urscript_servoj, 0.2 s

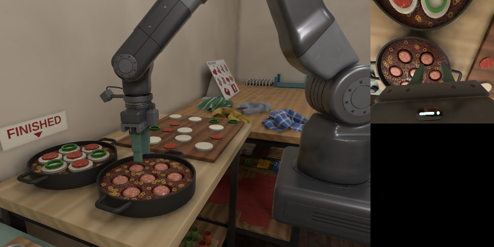R joints -25 40 97 0 43 12, 493 128 65, 0 0 -100, 22 -98 0, 42. Torso joints 508. Base. Camera 140 616 320, 41 -87 -29, -91 -42 -1
servoj([-0.4295, 0.7040, 1.6954, 0.0045, 0.7443, 0.2086])
rq_move(158)
set_torso([0.508])
set_base([0.000, 0.000, 0.0000])

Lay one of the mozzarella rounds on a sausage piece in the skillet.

servoj([-0.3584, 0.6550, 1.7731, 0.0043, 0.7167, 0.1379])
rq_move(92)
